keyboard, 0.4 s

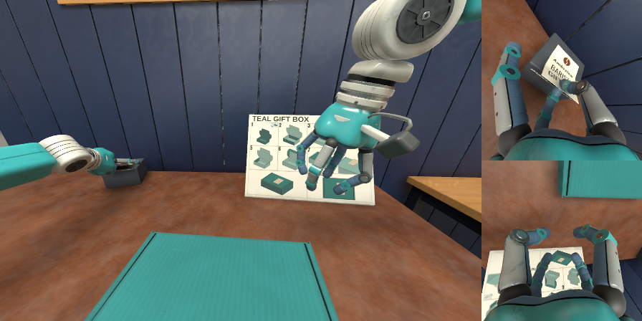R 143 136 255, -14 98 16, -67 -21 71, 49, tips 0 -32 123, 32 0 123, 0 31 123, -32 0 123. L -452 228 525, -24 48 84, -14 -88 46, 0, tips 0 4 122, 76 0 122, 0 -5 122, -75 0 122. Base. Head 0 22. Camera 331, 0 37 93, 100 0 0

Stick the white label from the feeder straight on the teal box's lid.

L> a1 r8 w3 k2 l1
